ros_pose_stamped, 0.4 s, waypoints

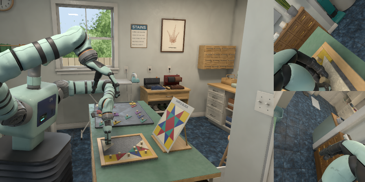R 499 -310 1286, 0 0 -100, 94 -34 0, 81, tips 13 -10 103, 18 89 104, 3 90 105. L 436 -26 946, 3 -3 -100, -34 94 -4, 6, tips 13 -29 105, 20 -49 105, 5 -47 105. Base. Camera 658 -952 1447, -7 97 -23, 100 8 1
right_pose: {position: {x: 0.4990, y: -0.3100, z: 1.2862}, orientation: {x: -0.820, y: -0.573, z: -0.002, w: 0.001}}
right_gripper: {position: 0.0806}
right_thumb: {thumb_x: 0.0126, thumb_y: -0.0104, thumb_z: 0.1033}
right_index: {index_x: 0.0178, index_y: 0.0890, index_z: 0.1043}
right_middle: {middle_x: 0.0034, middle_y: 0.0896, middle_z: 0.1053}
left_pose: {position: {x: 0.4364, y: -0.0263, z: 0.9459}, orientation: {x: -0.174, y: 0.984, z: -0.018, w: 0.012}}
left_gripper: {position: 0.0061}
left_thumb: {thumb_x: 0.0128, thumb_y: -0.0293, thumb_z: 0.1047}
left_index: {index_x: 0.0202, index_y: -0.0489, index_z: 0.1051}
left_middle: {middle_x: 0.0049, middle_y: -0.0470, middle_z: 0.1048}
base: {forward: 0.0000, left: 0.0000, turn_left: 0.000}

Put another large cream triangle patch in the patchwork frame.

right_pose: {position: {x: 0.4989, y: -0.3097, z: 1.2864}, orientation: {x: -0.820, y: -0.573, z: -0.002, w: 0.000}}
right_thumb: {thumb_x: 0.0126, thumb_y: -0.0103, thumb_z: 0.1033}
left_pose: {position: {x: 0.4364, y: -0.0251, z: 0.9215}, orientation: {x: -0.170, y: 0.985, z: -0.007, w: 0.003}}
left_gripper: {position: 0.0041}
left_thumb: {thumb_x: 0.0134, thumb_y: -0.0306, thumb_z: 0.1043}
left_index: {index_x: 0.0199, index_y: -0.0485, index_z: 0.1047}
left_middle: {middle_x: 0.0049, middle_y: -0.0473, middle_z: 0.1046}
base: {forward: 0.0001, left: 0.0000, turn_left: 0.000}
